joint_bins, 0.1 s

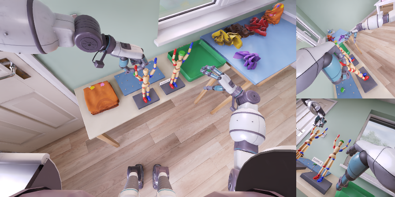R joints 9 20 21 88 116 -70 -89, 590 -353 893, 56 66 -50, 33 38 87, 119, tips 21 -14 152, 30 130 154, 6 130 154. L joints 116 53 -121 127 78 -26 7, 518 59 1057, 7 -9 -99, -34 93 -11, 0, tips 24 -43 133, 28 -69 135, 9 -55 79. Torso joints 550. Base. Camera 119 0 1510, 47 0 -88, 1 -100 0

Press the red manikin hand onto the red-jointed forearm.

128 128 128 128 128 128 128 255 128 128 128 128 128 128 128 128 128 128 128 128 128 128 128 128 0 128 128 128 128 128 128 128 128 128 128 128 128 128
